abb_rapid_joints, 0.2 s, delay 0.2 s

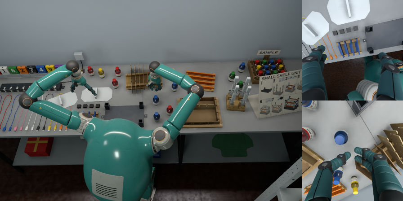R joints 130 57 -81 100 106 -86 2, 512 -72 117, 3 6 -100, 35 93 7, 8, tips 0 -13 145, 12 12 147, -12 12 146. L joints 75 132 -11 126 -41 98 -49, 294 326 248, 0 0 -100, 0 -100 0, 126, tips 0 75 145, 12 -74 147, -12 -74 147. Torso joints 346. Base. Camera -524 -407 1551, 54 19 -82, 26 -96 -5
T_ROB_R: MoveAbsJ [129.8,56.9,-81.0,99.5,105.6,-86.3,1.7], vmax, fine, tool0;
T_ROB_R: g_MoveTo 7.9;
T_ROB_R: Set_thumb [0.0,-13.1,145.5];
T_ROB_R: Set_index [11.5,12.0,146.6];
T_ROB_R: Set_middle [-11.5,11.9,146.3];
T_ROB_L: MoveAbsJ [74.7,131.8,-10.9,126.2,-40.7,98.1,-49.1], vmax, fine, tool0;
T_ROB_L: g_MoveTo 126.1;
T_ROB_L: Set_thumb [0.0,75.1,145.5];
T_ROB_L: Set_index [11.5,-74.1,146.5];
T_ROB_L: Set_middle [-11.5,-74.1,146.5];
Set_torso [346.1];
Set_base [0.0,0.0,0.0];

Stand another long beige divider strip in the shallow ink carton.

T_ROB_R: MoveAbsJ [131.3,44.2,-81.2,87.2,106.1,-87.0,-14.3], vmax, fine, tool0;
T_ROB_R: g_MoveTo 7.6;
T_ROB_R: Set_thumb [0.0,-13.3,145.6];
T_ROB_R: Set_index [11.5,12.5,145.8];
T_ROB_R: Set_middle [-11.5,12.5,145.7];
T_ROB_L: MoveAbsJ [74.8,131.8,-11.0,126.2,-40.7,98.0,-49.1], vmax, fine, tool0;
Set_base [0.0,-0.1,0.0];
